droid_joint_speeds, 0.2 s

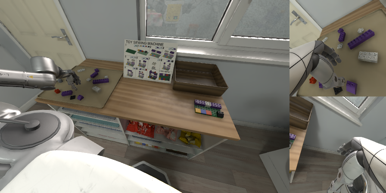R joints 36 124 -37 118 -84 48 -140, 463 -469 248, 0 0 -100, 97 -26 0, 104, tips 9 -10 133, 25 112 135, 7 113 135, -11 113 131. L joints 68 126 -108 127 41 -35 86, 389 656 95, -1 -1 -100, -79 -62 1, 42, tips 14 -21 134, 25 -80 136, 7 -79 135, -11 -43 71. Torso joints 638. Base. Head 24 48. Camera 124 32 535, 61 27 -74, 41 -91 0

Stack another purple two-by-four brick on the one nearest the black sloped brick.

[0.00, 0.00, 0.00, 0.00, 0.00, 0.00, 0.00, 0.00, 0.000, 0.000, 0.000, 0.000, 0.000, 0.000, 0.000, 0.000, 0.000, 0.000, 0.000, 0.000, -0.19, 0.18, -0.05, -0.38, 0.19, 0.48, -0.32, 0.59, 0.000, 0.000, 0.000, 0.000, 0.000, 0.000, 0.000, 0.000, 0.000, 0.000, 0.000, 0.000, 0.000, 0.000, 0.000, 0.00, 0.00, 0.00]
